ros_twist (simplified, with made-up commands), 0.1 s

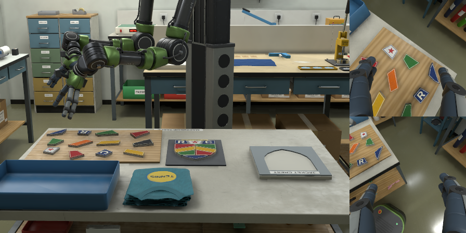R 543 -152 997, 54 36 -76, 52 -85 -3, 126, tips 0 -75 146, 12 74 147, -12 74 147. L 661 226 993, 48 -4 -88, 0 -100 5, 126, tips 0 75 145, 12 -74 147, -12 -74 147. Base. Camera 1111 1886 1435, -46 -84 -27, -87 48 0

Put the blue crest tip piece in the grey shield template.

right_twist: {linear: {x: 0.000, y: 0.000, z: 0.000}, angular: {x: 0.00, y: 0.00, z: 0.00}}
right_gripper: {position: 0.126}
right_thumb: {thumb_x: 0.000, thumb_y: 0.000, thumb_z: 0.000}
right_index: {index_x: 0.000, index_y: 0.000, index_z: 0.000}
right_middle: {middle_x: 0.000, middle_y: 0.000, middle_z: 0.000}
left_twist: {linear: {x: -0.005, y: -0.046, z: -0.015}, angular: {x: -0.01, y: 0.17, z: 0.09}}
left_gripper: {position: 0.126}
left_thumb: {thumb_x: 0.000, thumb_y: -0.040, thumb_z: 0.000}
left_index: {index_x: 0.000, index_y: 0.040, index_z: 0.000}
left_middle: {middle_x: 0.000, middle_y: 0.040, middle_z: 0.000}
cmd_vel: {linear: {x: 0.000, y: 0.000}, angular: {z: 0.00}}
